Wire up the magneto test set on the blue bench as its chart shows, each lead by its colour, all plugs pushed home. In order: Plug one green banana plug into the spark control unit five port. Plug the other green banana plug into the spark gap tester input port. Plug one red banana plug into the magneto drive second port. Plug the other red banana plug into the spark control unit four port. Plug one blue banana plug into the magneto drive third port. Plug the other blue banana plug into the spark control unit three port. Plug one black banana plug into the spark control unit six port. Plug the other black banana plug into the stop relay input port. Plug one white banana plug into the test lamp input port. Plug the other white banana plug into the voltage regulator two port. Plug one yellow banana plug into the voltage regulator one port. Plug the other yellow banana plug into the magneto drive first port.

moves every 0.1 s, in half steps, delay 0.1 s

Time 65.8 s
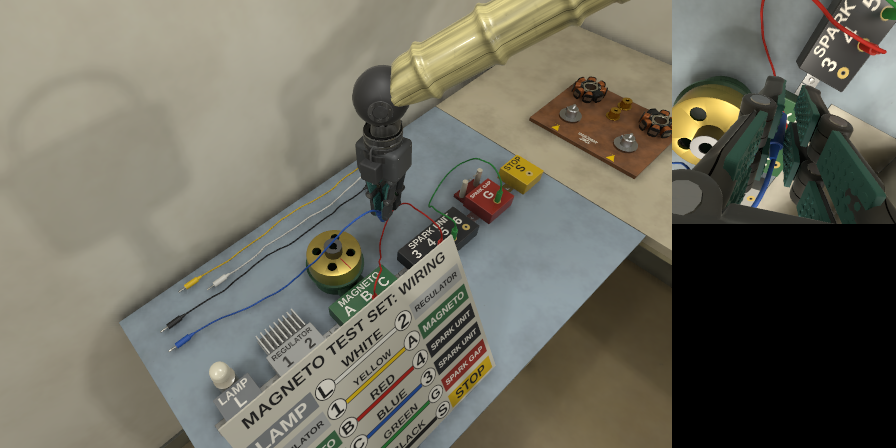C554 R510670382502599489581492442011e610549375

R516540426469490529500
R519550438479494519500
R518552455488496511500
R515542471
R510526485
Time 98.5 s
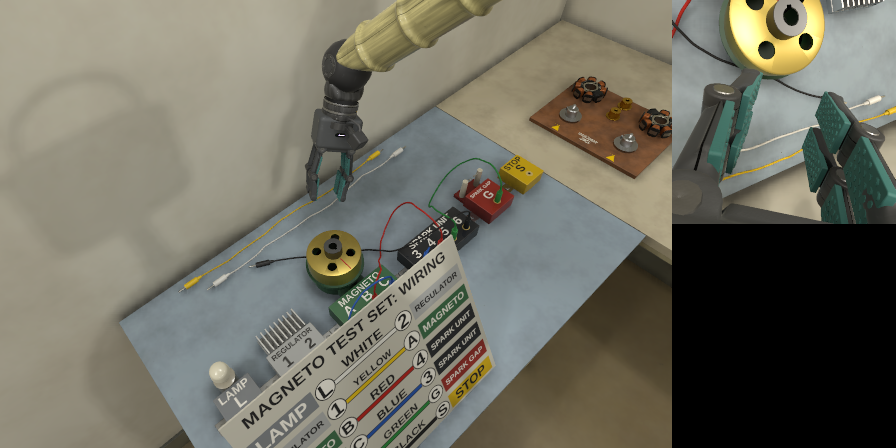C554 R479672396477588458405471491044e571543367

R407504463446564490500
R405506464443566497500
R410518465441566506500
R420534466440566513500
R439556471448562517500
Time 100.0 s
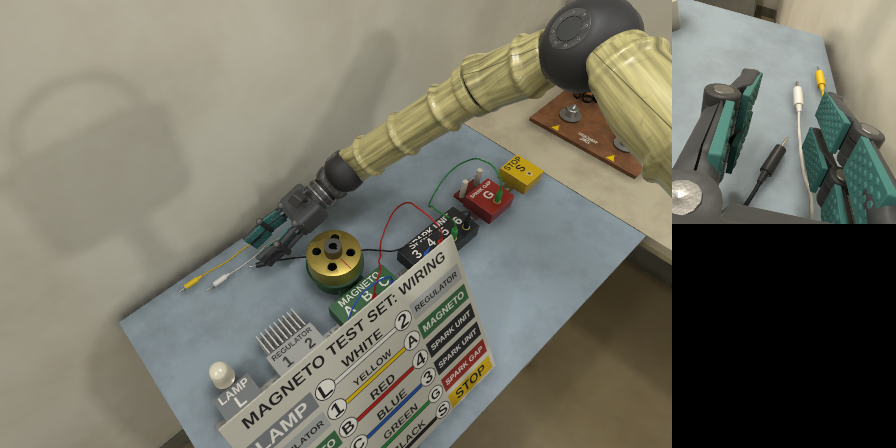C554 R447698380424538448444500583044e571590380

hold
R497500500500498500478
R495500503
R496502505500498500500
R497506503500498500500
R497520500
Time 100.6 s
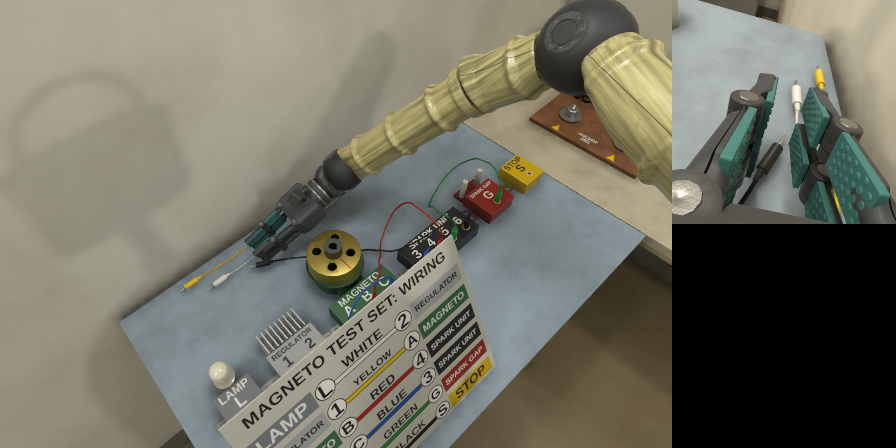C554 R446698381424538447443500582022e570591380

R498534499
R498540499
R500536500
R500526500
R501520498
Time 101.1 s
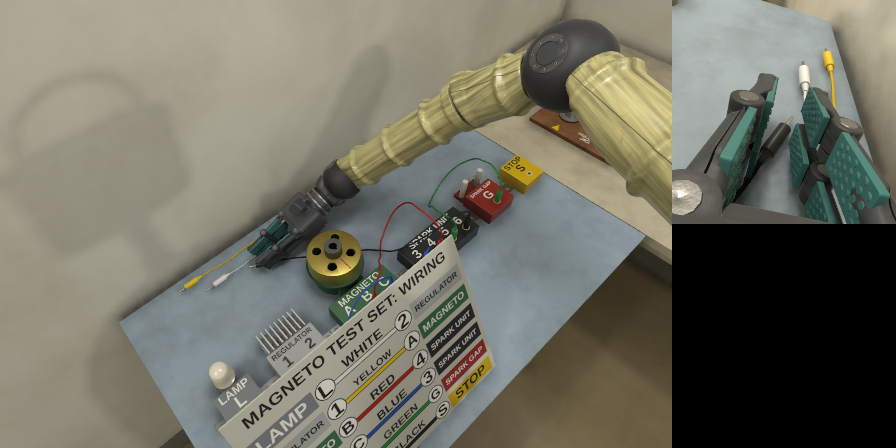C554 R446707381425538447442500582022e567597379

hold
R500504500501500498490
R500504500501500498490
R500504500500500500482
hold
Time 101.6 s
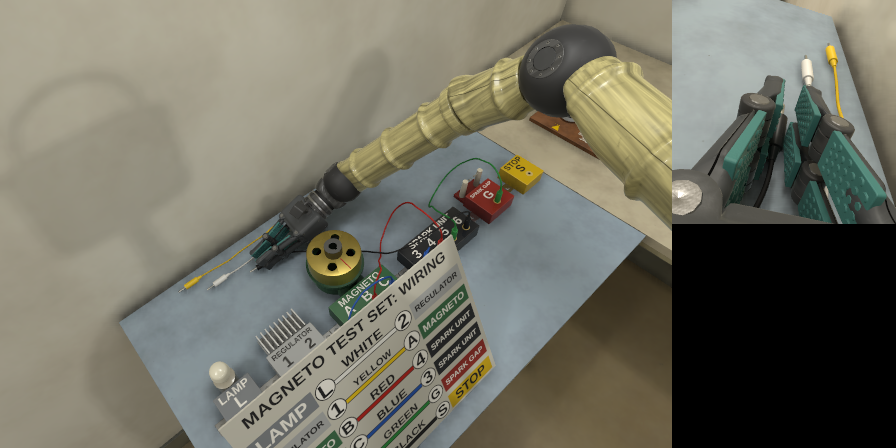C554 R446708381425538447442500582012e566599379

hold
R501504498501500498500
hold
hold
R500488500
R502470501
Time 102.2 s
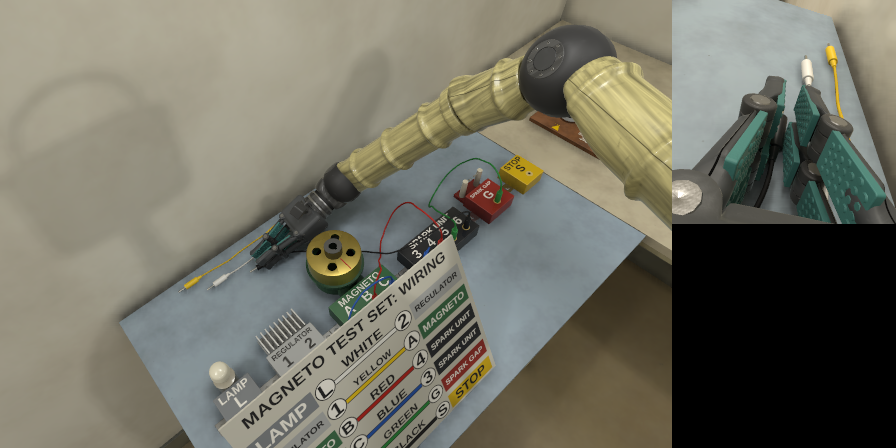C554 R446708381424538447442500582011e567599379

R500440503504496498500
R503420503509492495500
R505408507518488491500
R511408509524482489500
R526412519531476487500
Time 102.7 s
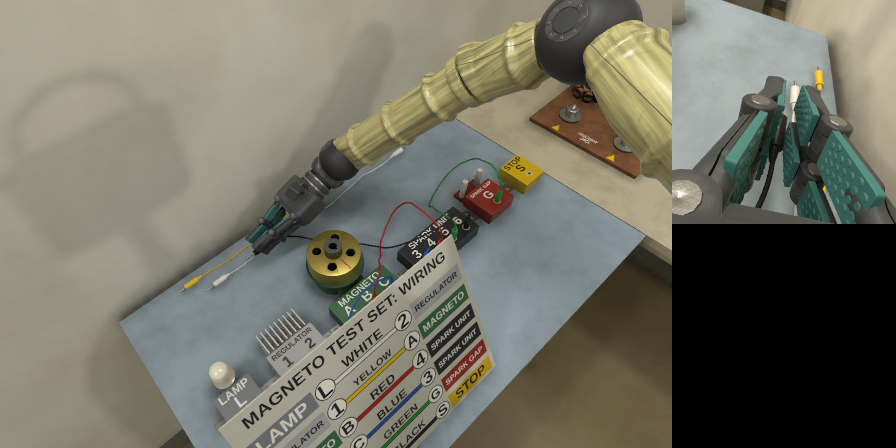C554 R447693383428544446439496579011e568583378

R543422530538472485500
R563438543541468484500
R584456555544466487500
R601472566549464491500
R610482574550462492500
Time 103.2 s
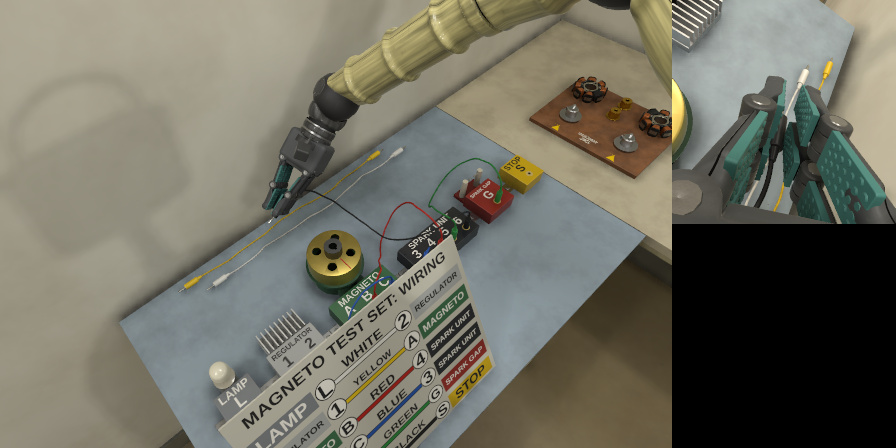C554 R460674392448570451420481557011e568555371

R616484576551458495500
R616484576549454496500
R617484574546448501500e565464499
R620484571543444504500
R628490565539440506500
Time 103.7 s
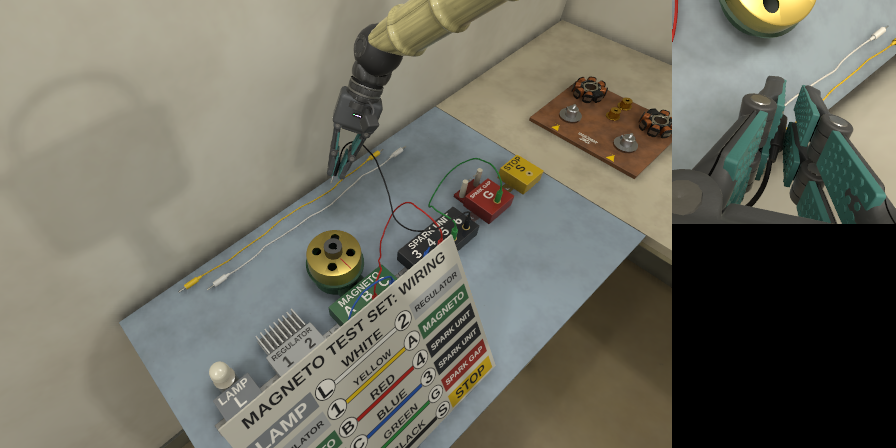C554 R491669412466589470406467509011e581541368

R630494556536436506500
R631498542535430508500
R631500532532426508500
R629504525529424508500
R622504521526424509500
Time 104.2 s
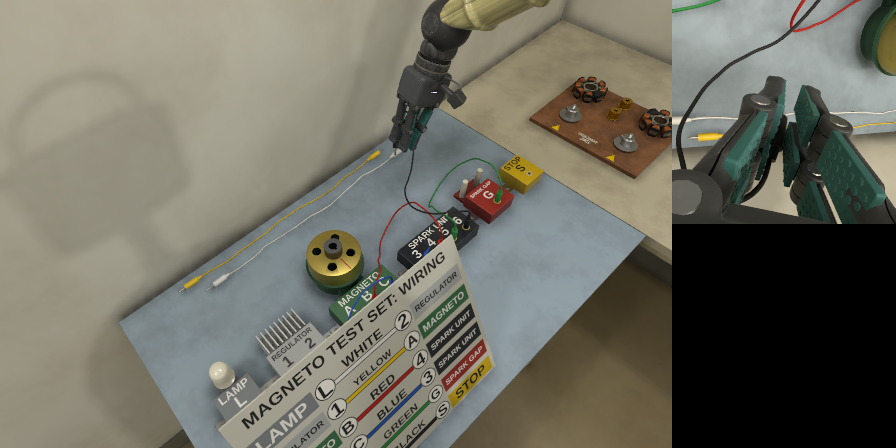C554 R526668425473595482424468444011e609538369

R615504521525424510500e622532499
R606504519524426509500e622540496
R600504517521428509500e616548494
R594504517518430512500e611554490
R593508516517430514500
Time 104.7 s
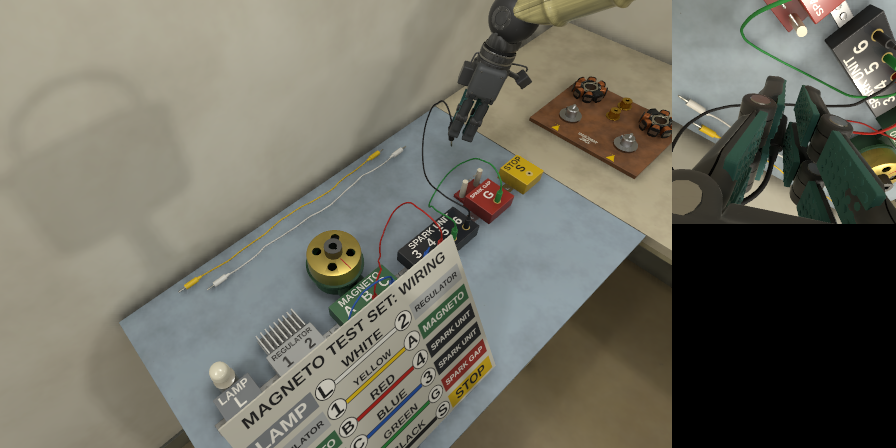C554 R556669431475596486482481404011e642547368

R592510513516430515500
R591516509513432516500
R587524506510434516500
R588534502509442515500
R587540501506452512500
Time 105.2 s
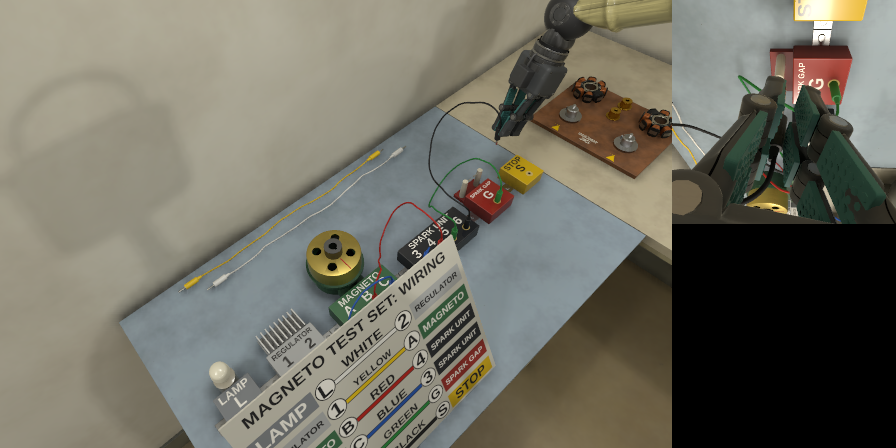C554 R580673434471594481545496411011e669566363

R578542496504468508500e556574481
R562538494502482504500e546560481
R542528493502492501500
R525516492
R508504491
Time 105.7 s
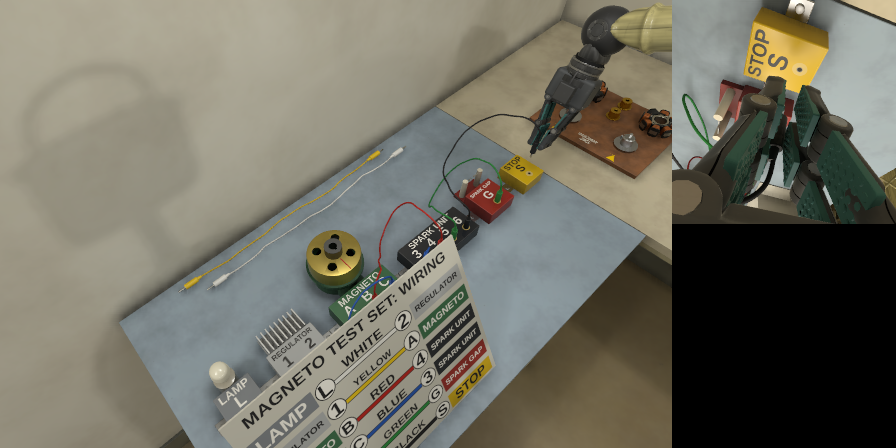C554 R600684434469592476567503426011e683583358

hold
hold
hold
hold
R494492488
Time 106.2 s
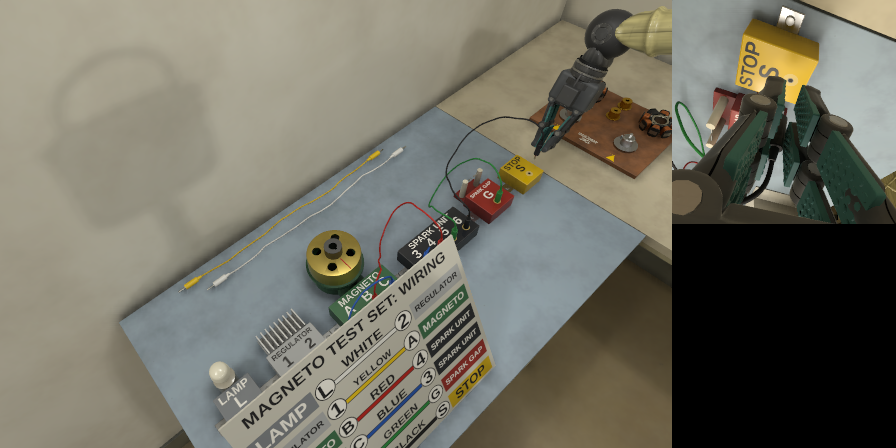C554 R602685435470592476567502426011e685582357

hold
hold
hold
hold
R502516494
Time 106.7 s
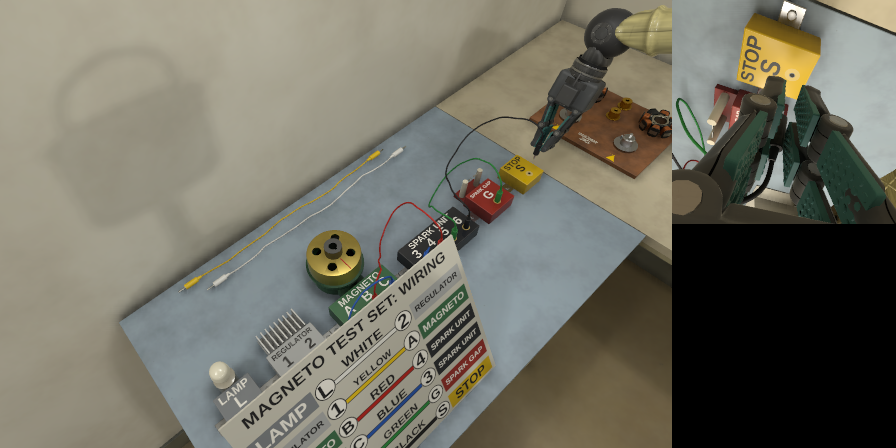C554 R601684434470592476567502426011e685581357

R502532494
R502540494
R504536495
R505532497
R503526497
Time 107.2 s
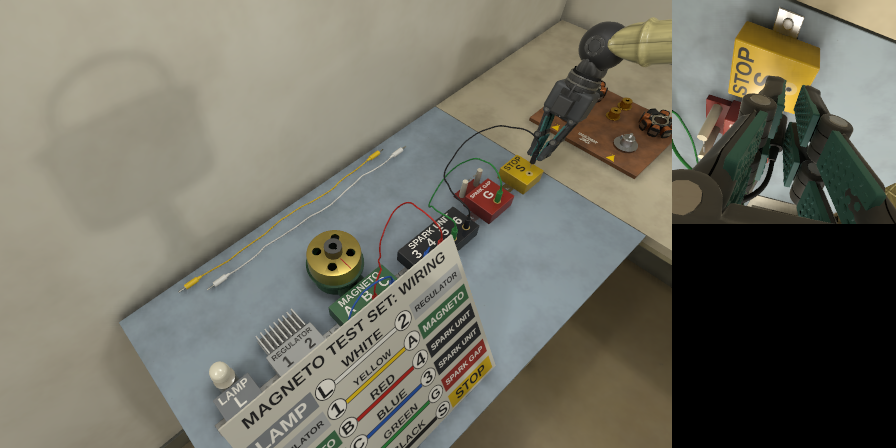C554 R601691434470592476567502426011e683583359

R501522496
R501518496
R504512495
hold
R501510496
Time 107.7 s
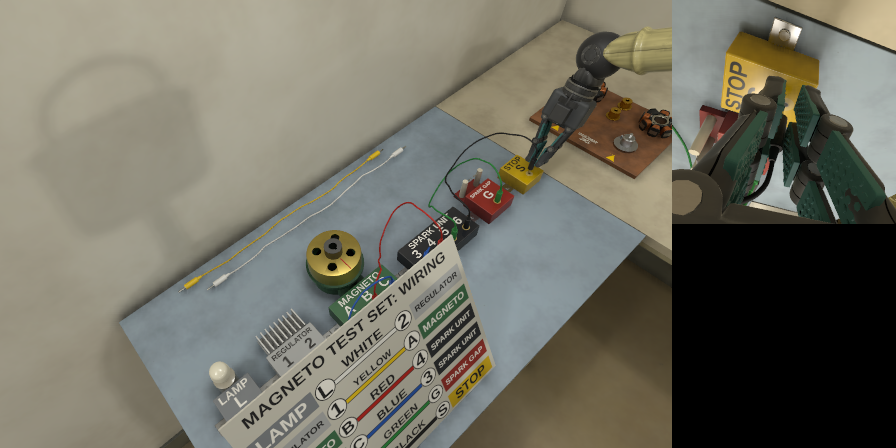C554 R601696434470592476567502426011e681583360

hold
hold
R501506498
R501514498
R501520498
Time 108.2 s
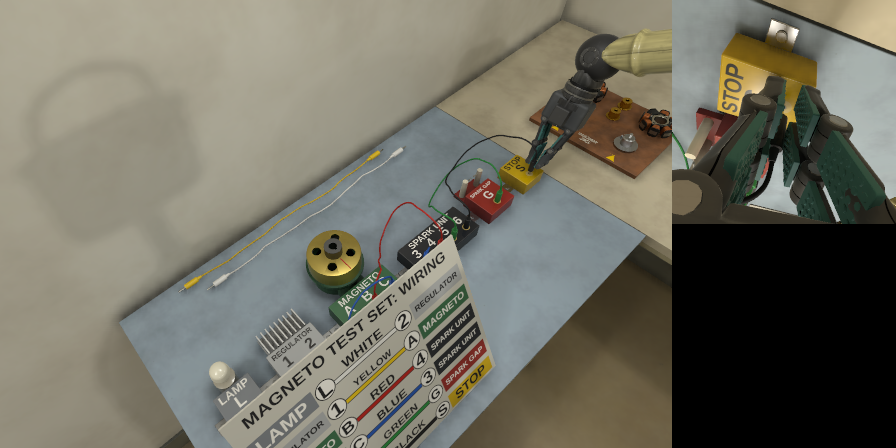C554 R601697433470592476567502426011e680584361

R501524498
R501522498
R501524498
R501524498
hold
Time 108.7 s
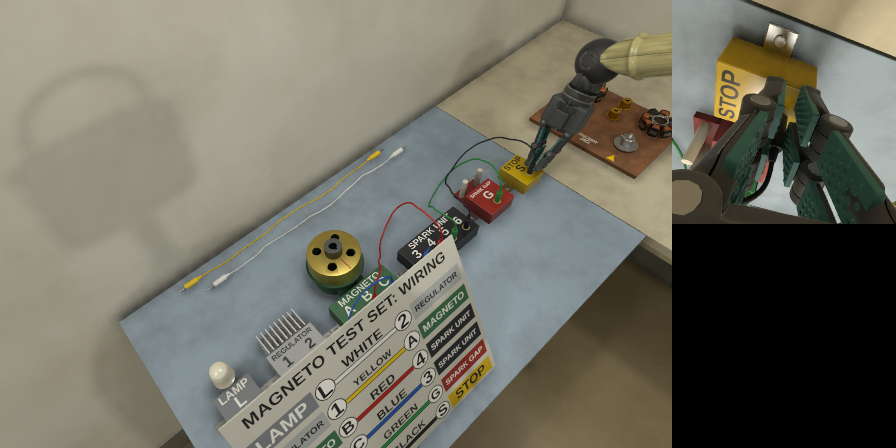C554 R601699433469592475567502426011e678584362

R501518498500500500500
hold
R500516500
R500510500
R498498499
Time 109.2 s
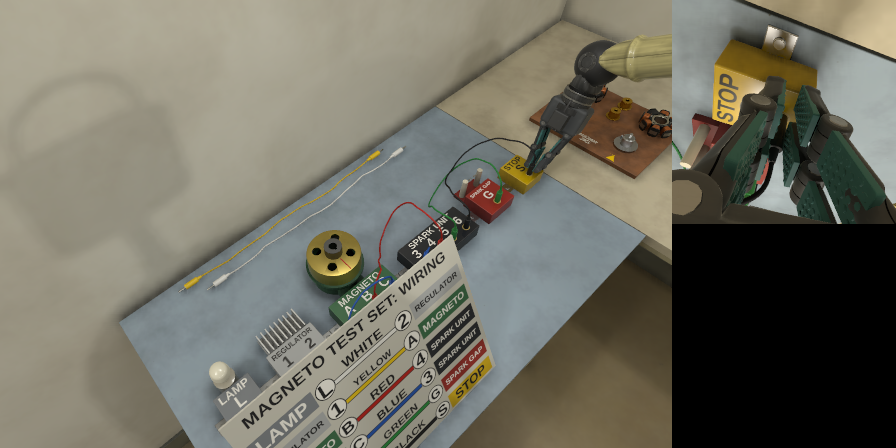C554 R601700433469591474567502426011e677585363

R498494499
hold
R498494499
hold
hold
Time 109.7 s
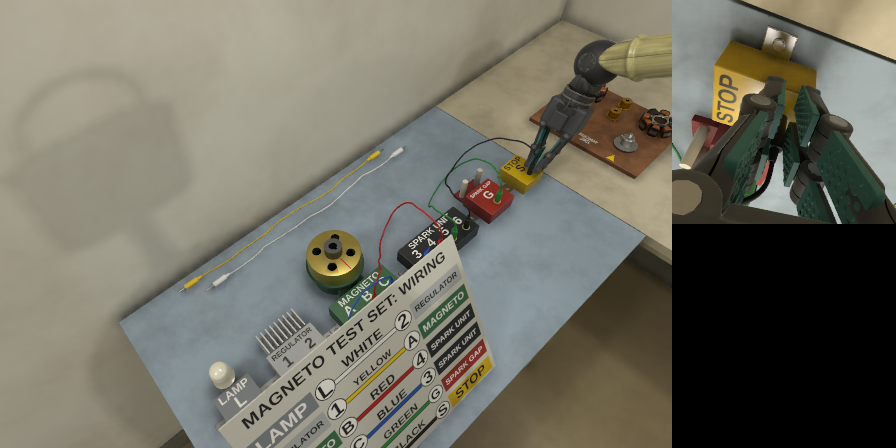C554 R602700433470592475567502426011e678585362

hold
R497496495500500500500
hold
hold
hold
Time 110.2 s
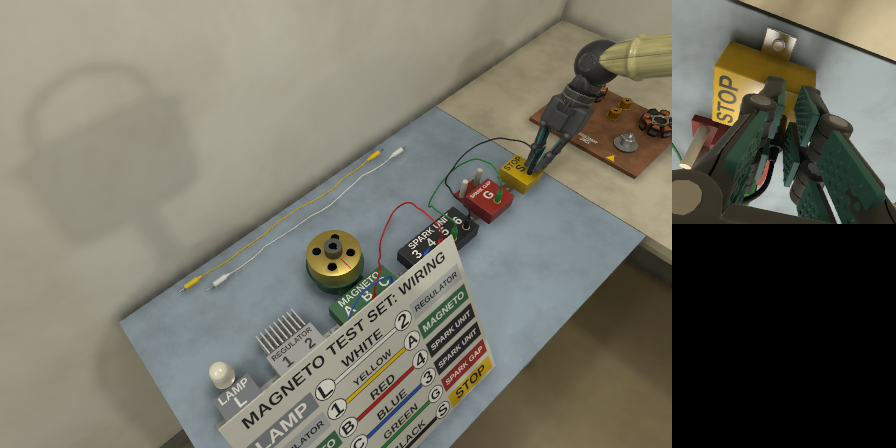C554 R602700433469592475567502426011e679584362

R498496496501500498511
hold
hold
hold
R499492494
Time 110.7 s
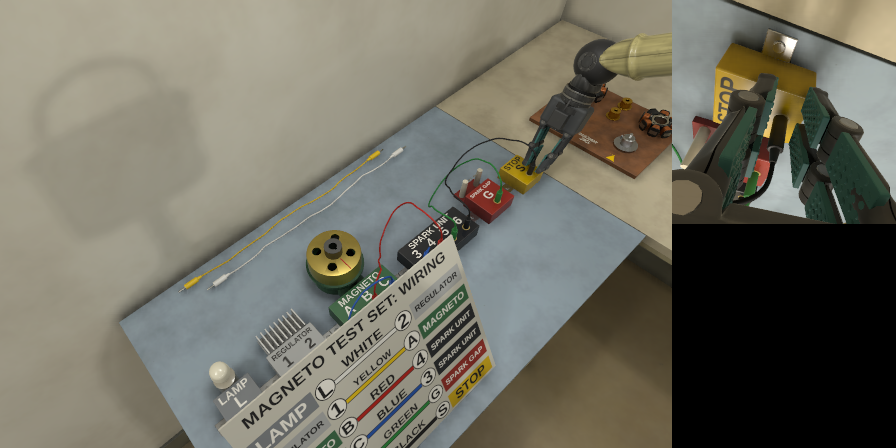C554 R602700434470592475567502426022e679583362

R503482497
R507470501
R510458503
R512446507500500500522
R509434508501502498500
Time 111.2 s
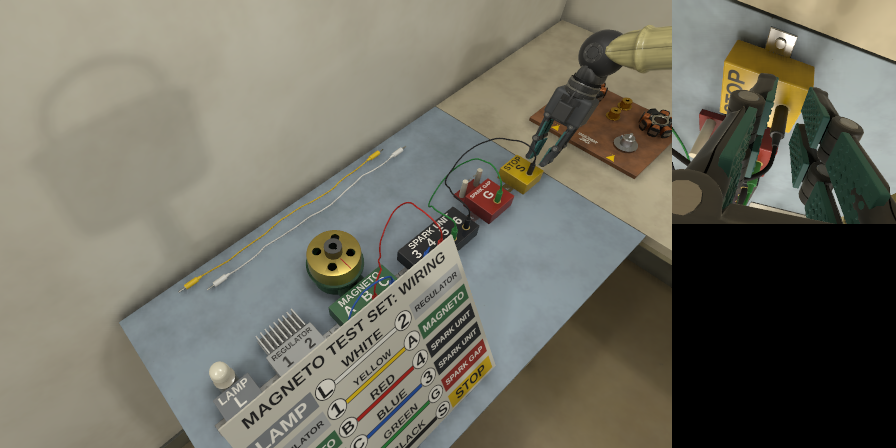C554 R603694435470592475567502426022e681583360

R497426507500506497500e504492495
R470424502497514495500e484476507
R441432496495522491500
R412450488493534487500
R391466479491544485500
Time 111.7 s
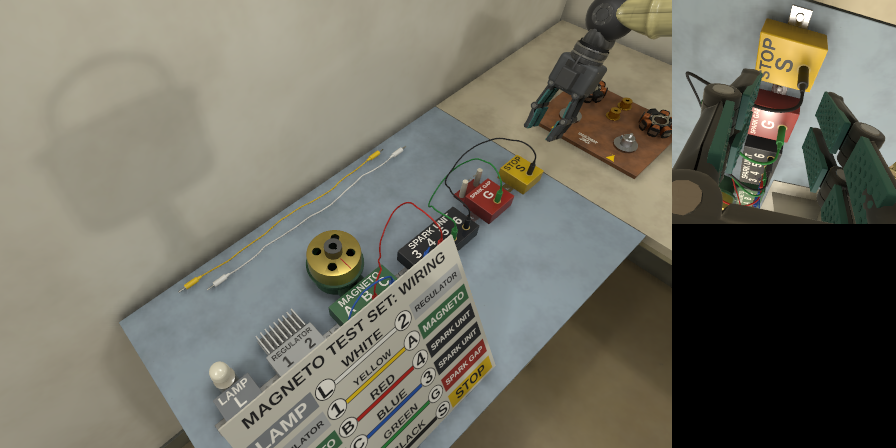C554 R599676438470593477559499419044e680575359

R381472475489548486500
R378474476487552484500
R377476477487554484500e400466535
R375478476486554486500e402474529
R379484474487552487500e400478525
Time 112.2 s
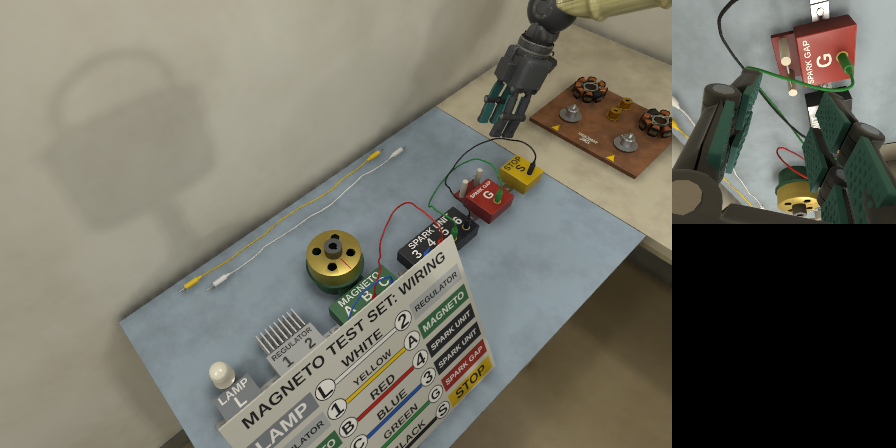C554 R568668433475595480516484403044e653552366

R381490468487552487500
R384496462486554486500
R390502457484554487500
R396508454484554487500
R401514453484554485500
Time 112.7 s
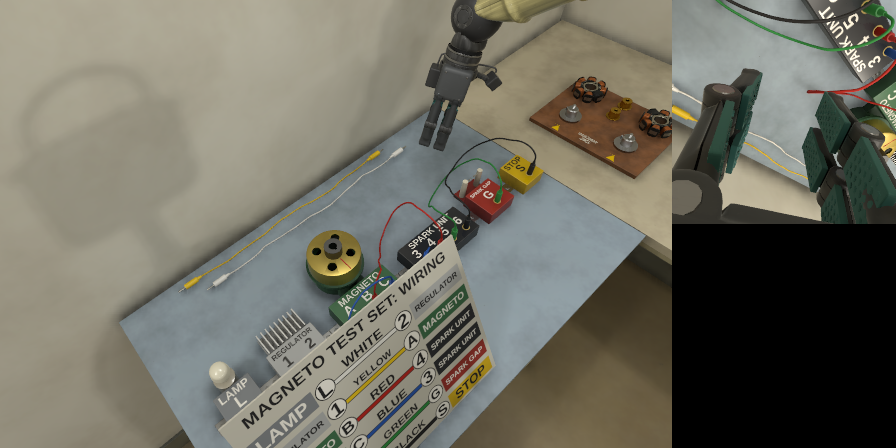C554 R534665422478595480466473410044e621539369

R404516456481552482500e384486494
R399514449478552482500
R388508438477552481500
R380504432476552478500
R379504430472554477500
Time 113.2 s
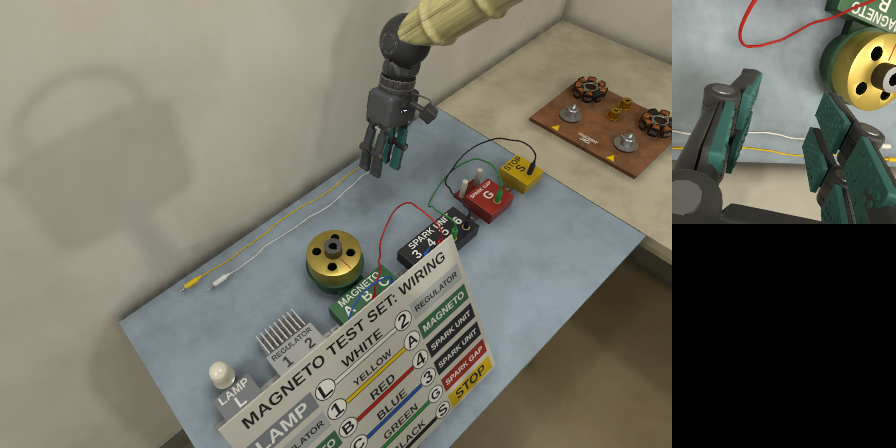C554 R506669408483594472424469443044e588535367

R379508433465556480500
R384510437461556481500
R382508435456556485500
R378506432453558488500e444566509
R378506432449558493500
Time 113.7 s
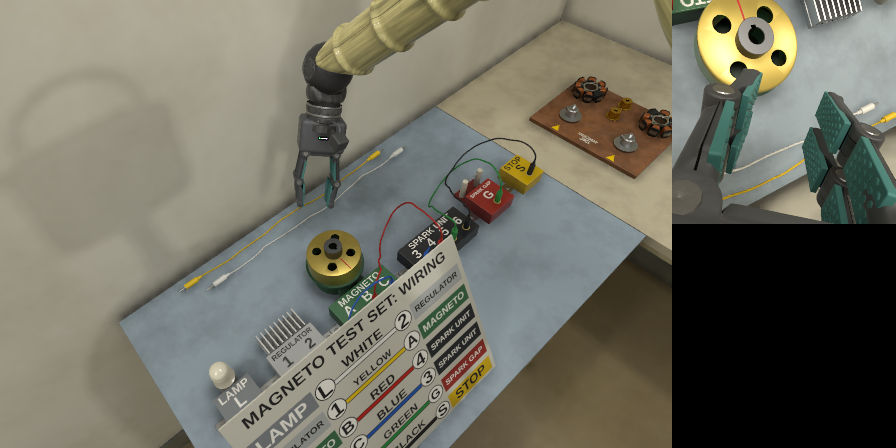C554 R473671390481585451403478498044e559544363

R379506436446560500500
R384514442445560504500
R393532454448556510500
R404552466456552513500
R425570485466544514500
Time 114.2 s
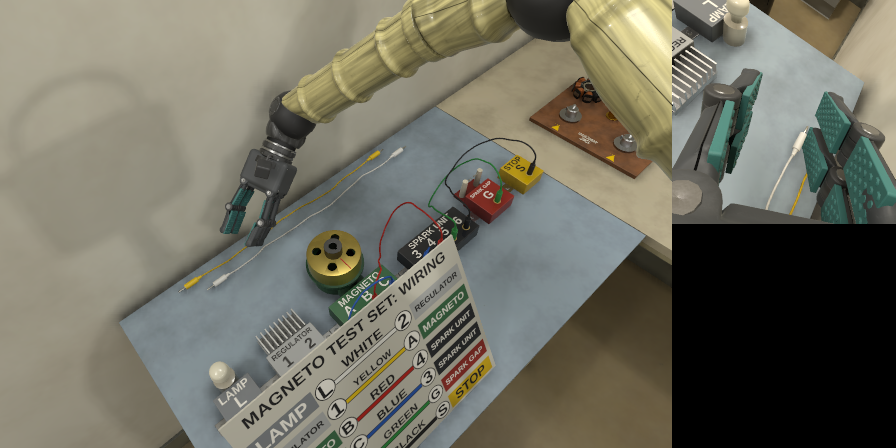C554 R440675373451557434417493555044e550565367

R444578499476534514500
R462576508487522510500
R476564511495512506500
R484544507
R492526507
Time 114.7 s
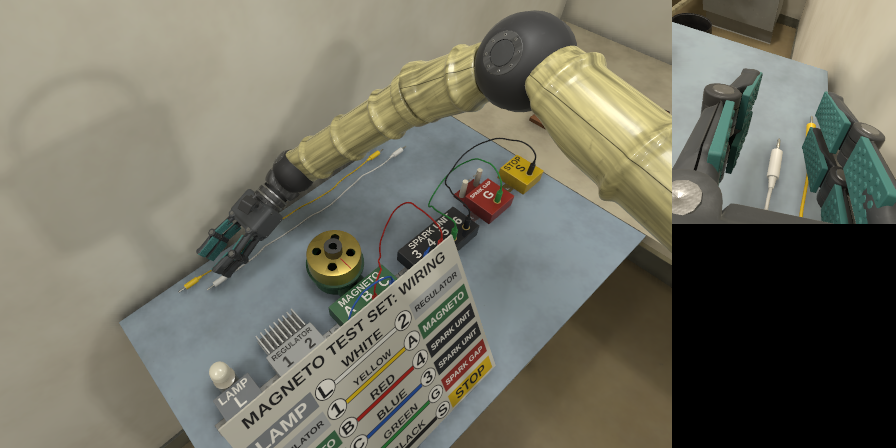C554 R425694371431539439434501575044e548591371

R499510504
hold
hold
hold
R497518503500500500476
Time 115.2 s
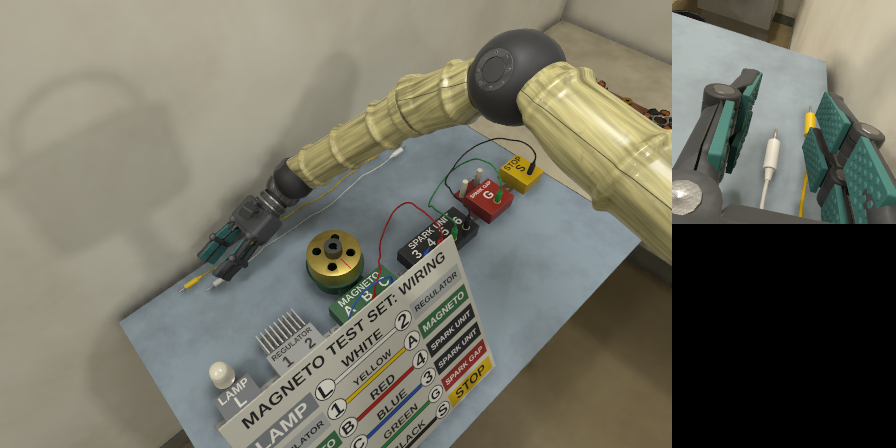C554 R424698372430539440435500576044e547595371

R496536505
R497544503
R497538503
R500530500
R498518499
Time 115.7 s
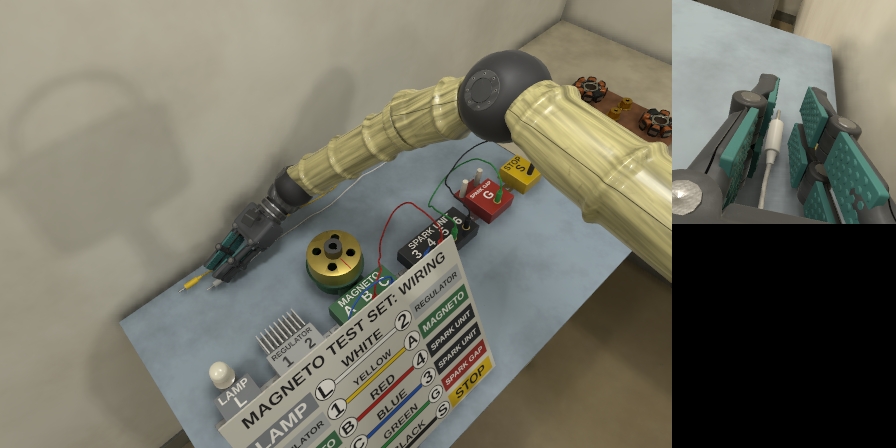C554 R424706373430539440435500576020e545602370

R498510499
hold
R500504500500500500490
R500504500500500500490
R500504500500500500484
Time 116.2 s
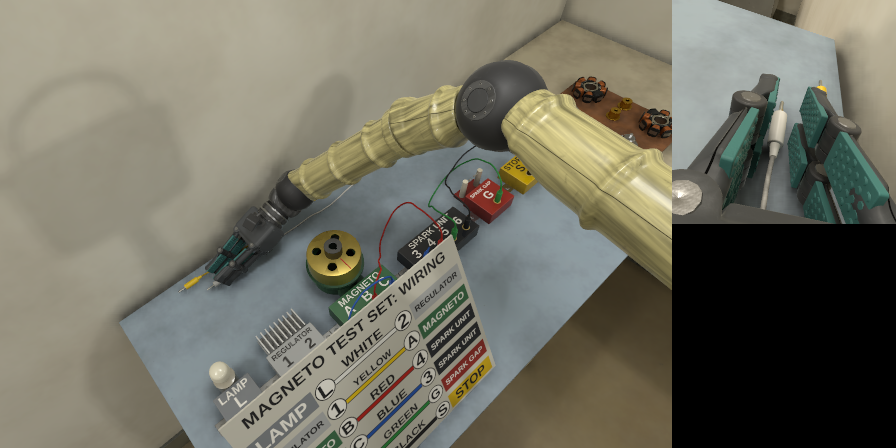C554 R424708373430538439435500576016e544604369

hold
hold
hold
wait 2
R497494495
R493482489
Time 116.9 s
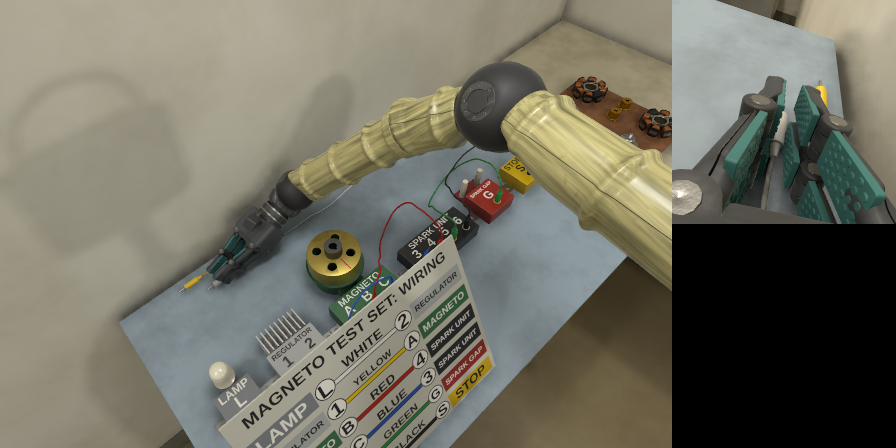C554 R424708373430538439434500576011e544605369

R487458481504498498500
R483442473511494496500
R476432465523486490500
R473432460534480486500
R467436452547474484500
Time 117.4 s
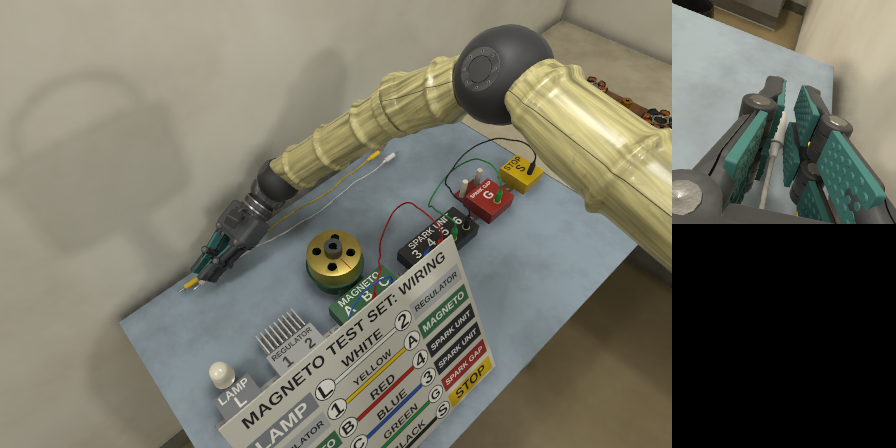C554 R419695367436548440430494571011e542591368

R463442447554470484500
R459452443555470486500
R455462441554468490500
R452470438553466494500
R449476436551464498500
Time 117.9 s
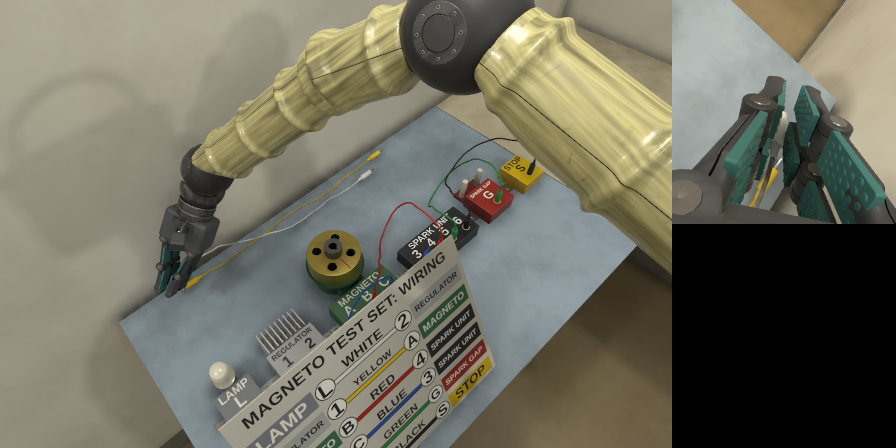C554 R408682353457579456412475541011e522562347

R449480433548458501500
R449482430544454502500
R450480429542448506500
R460480426538442507500
R484478425535436508500
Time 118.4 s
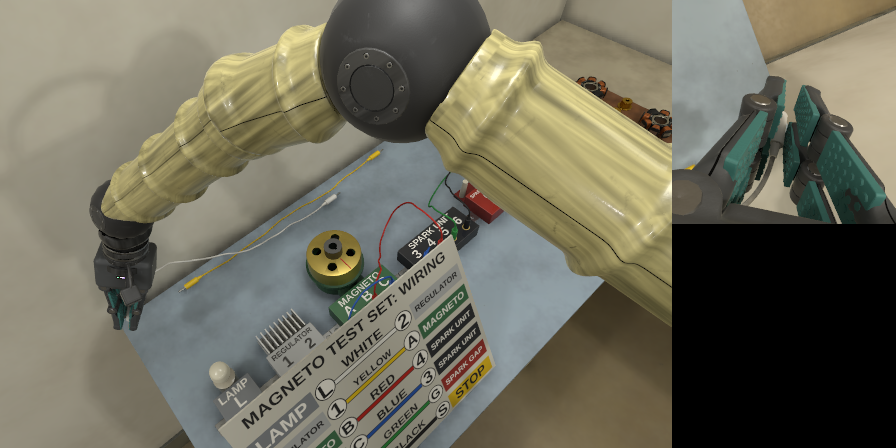C554 R395677334469592477407466488011e505550321

R514480426531432510500
R545482438528424510500
R568486454527416511500
R579492466524412512500
R581494473521410512500
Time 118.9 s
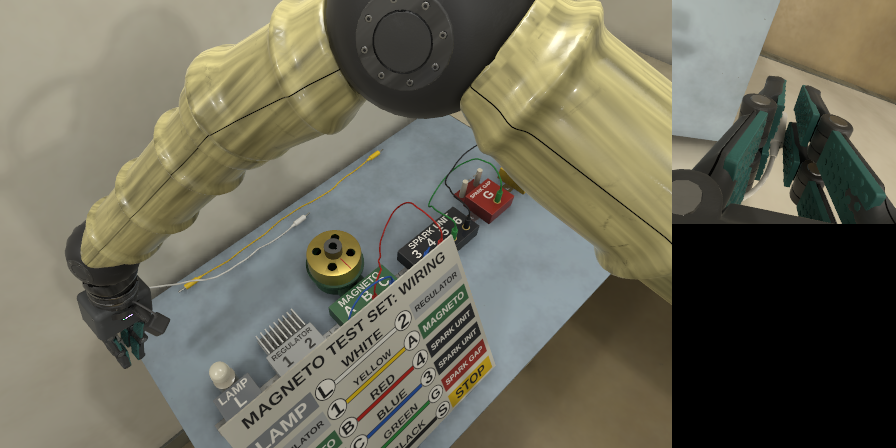C554 R403672318473595484443471423011e507538313

R577494475518408512500
R576494476517406514500
R574500478517404517500
R573506480515404520500
R574514482510406519500
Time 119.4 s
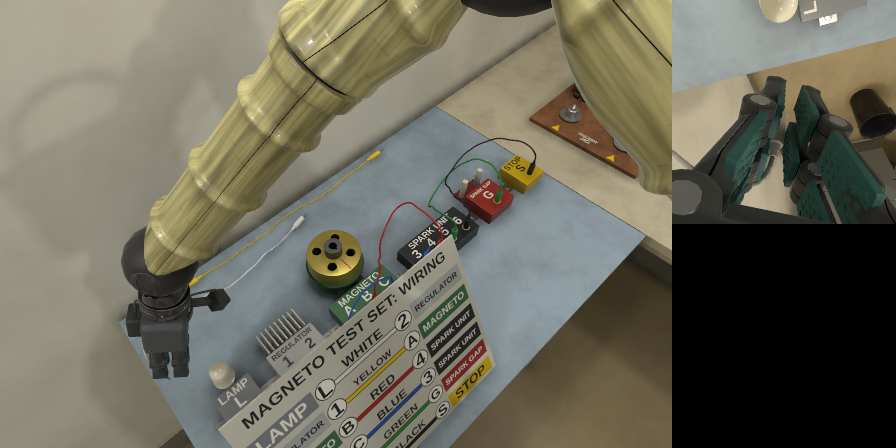C554 R424671311475595479528486405011e523532329

R574520485508412519500
R570530490503428515500
R567536490501446511500
R555538493499468507500
R543534494499484504500
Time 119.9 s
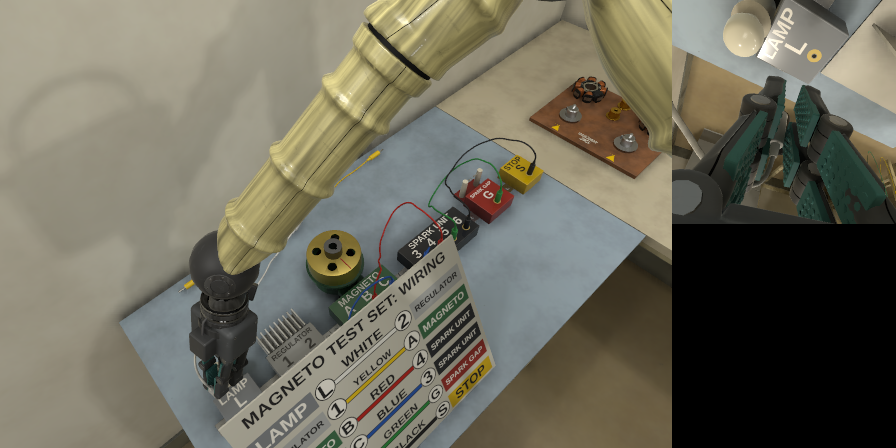C554 R443679308479593469582499442011e539542350

R530524498
R518516499
R508508499
hold
hold
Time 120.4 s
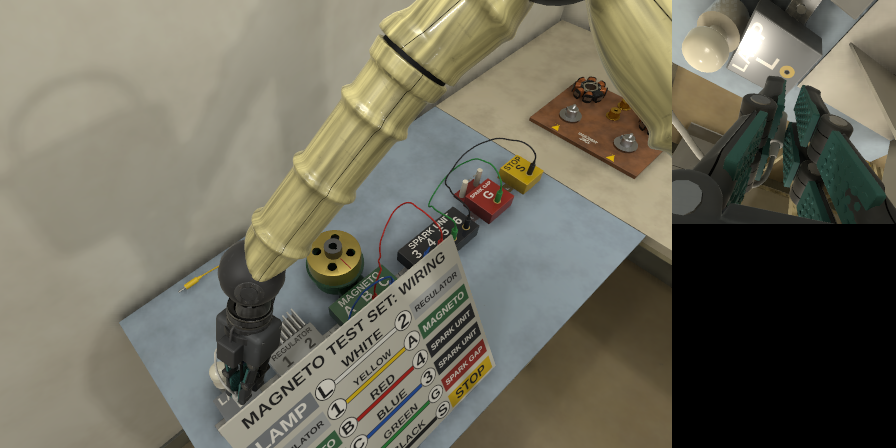C554 R448684307479592467584500446011e542545354

hold
R498516499
R498532499
R498538499
R498534499
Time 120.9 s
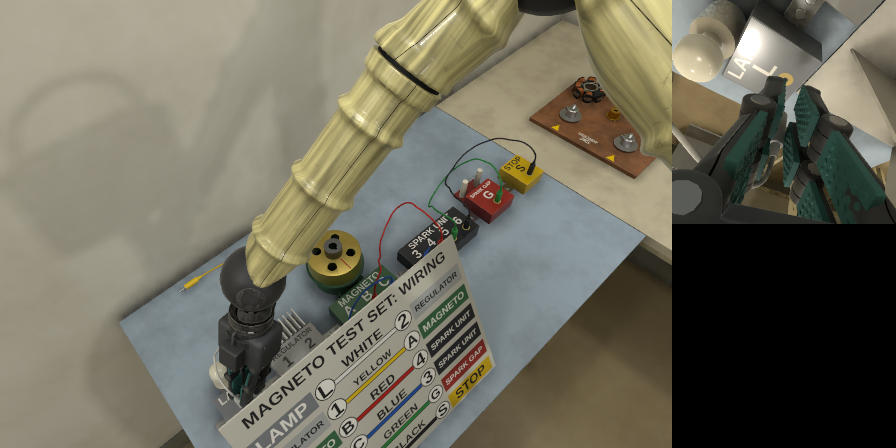C554 R448688307479592467584500446011e540547354

R498530499
R500524500
R500522500
R500520500
R500512500
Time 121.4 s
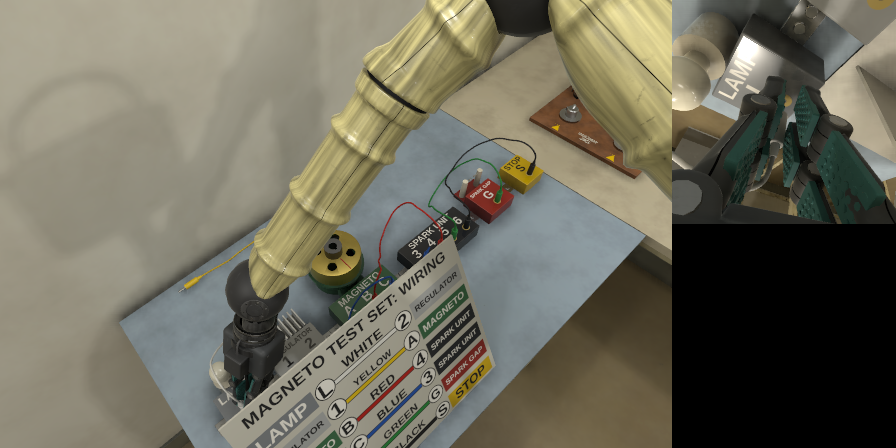C554 R448695307479592467584500446011e537552354

hold
hold
R500508500
R500514500
R500520500
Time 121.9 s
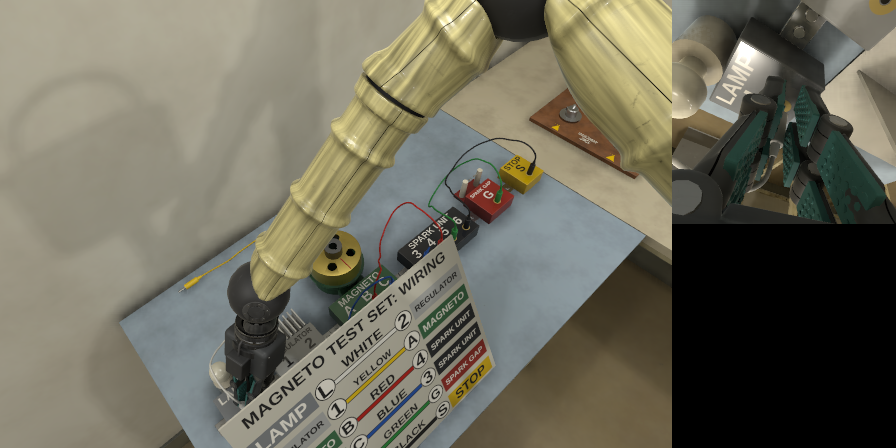C554 R448697307479592467584500446011e536554355

R498520499
R498522499
R500524500
hold
hold
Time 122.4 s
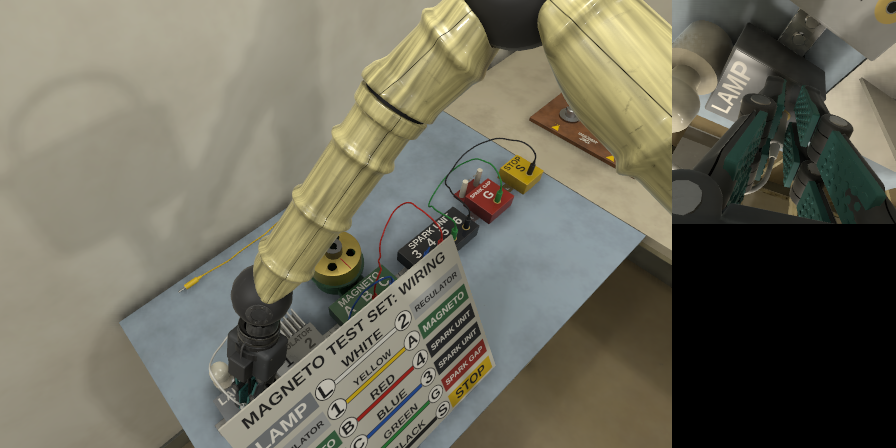C554 R448699307478592466584500446011e536557356

R500504500
R500496500
R500494500
hold
hold
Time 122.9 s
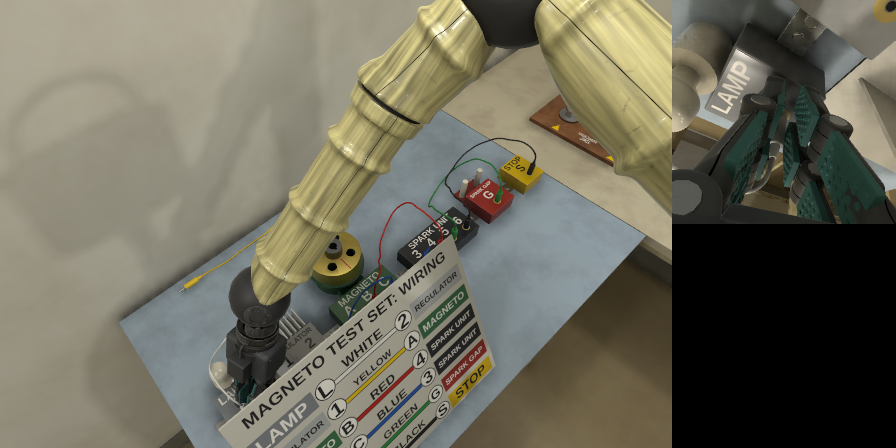C554 R448699307479592468584500446011e535555354

R500500500
hold
hold
hold
R500498500500500500511
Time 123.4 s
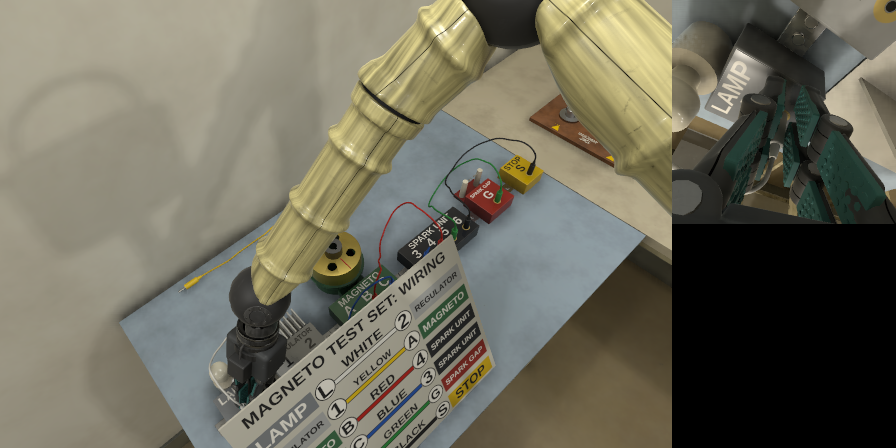C554 R448699307479592467584500446011e535555354

hold
hold
R501500498
R502494501
R505478507
R510454516501500498522
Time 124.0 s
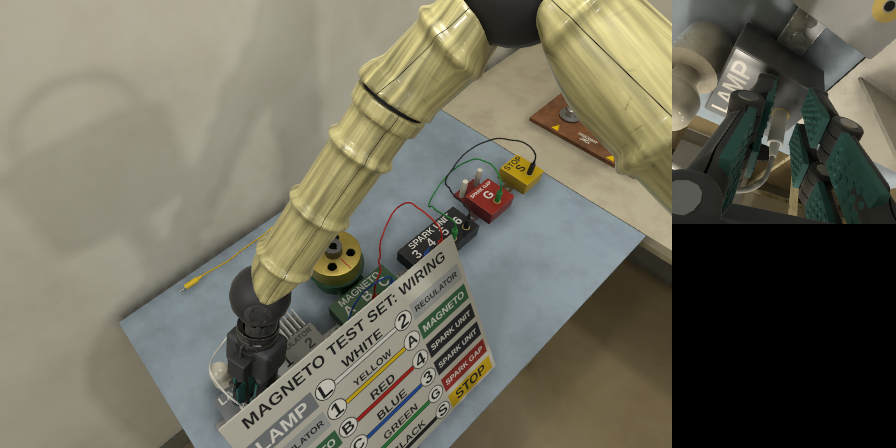C554 R448699307479592467584500446022e535555355

R516426531500500497500
R520414545498500490500
R522424559495498481500
R518444566491496470500
R514464568489494460500
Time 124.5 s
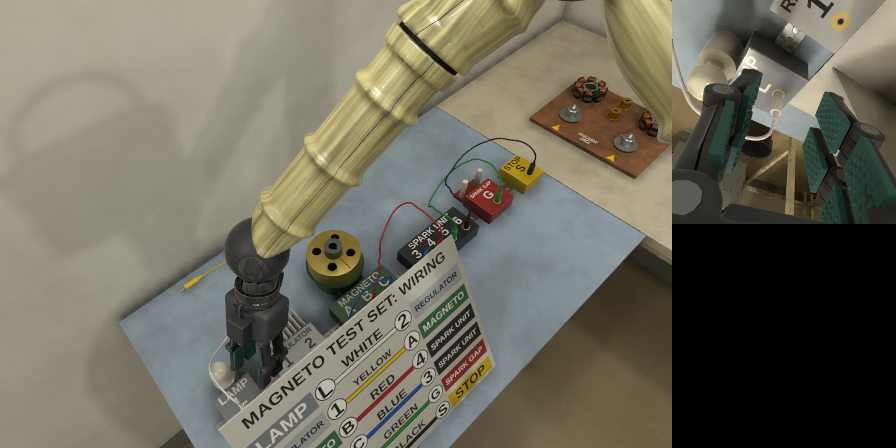C554 R453681317486593466584493446044e548546358

R513480570489494453500
R511490568491490451500
R511496568493488451500
R512500571499486453500
R512500577504480457500
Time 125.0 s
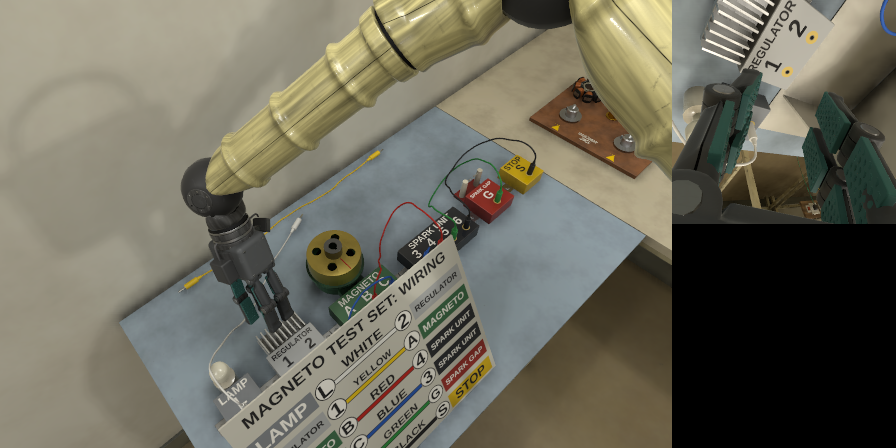C554 R457675336525587458577456454044e541555358

R512500587511474458500
R513500598525468463500
R516502613543458473500e436502446
R516498623561452482500e448478443
R514498622576450495500
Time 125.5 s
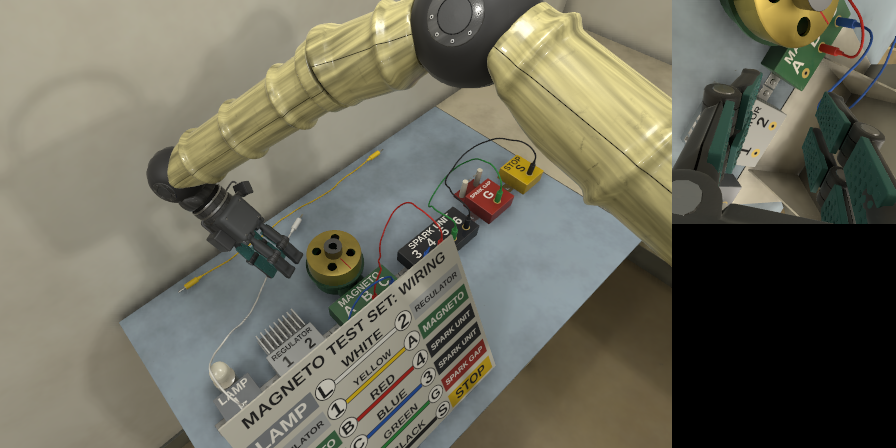C554 R461675361561578484569438462044e523562348

R508502617586452508500
R503514608593460516500
R498530598590468519500e428494408
R488554585583478518500e416552419
R480570569569486517500e420592437
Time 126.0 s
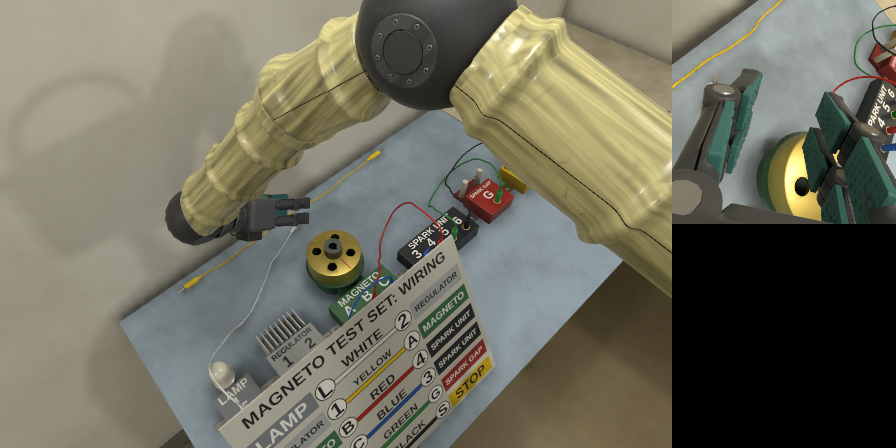C554 R463678391550562561586475455044e510552328

R475576547547490512500e448602476
R477566528526494509500e480590512
R488550518512496504500e493564518
R494532511e495536506
R496514502e497516503
